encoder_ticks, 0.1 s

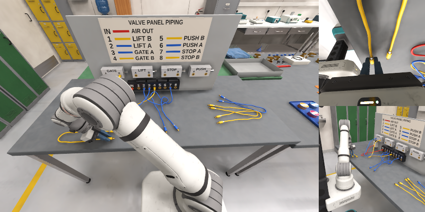R joints -62 38 91 -14 80 160, 330 406 30, -1 -53 -85, 100 -3 0, 12. Torso joints 405. Base. Head -3 46. Camera 4 146 597, 70 -4 -72, -6 -100 0
1337,2484,3081,1892,2959,3868,12,405,0,0,2048,2009,2569

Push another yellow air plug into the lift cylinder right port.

1352,2436,3093,1869,2984,3820,0,405,0,0,2048,2009,2569
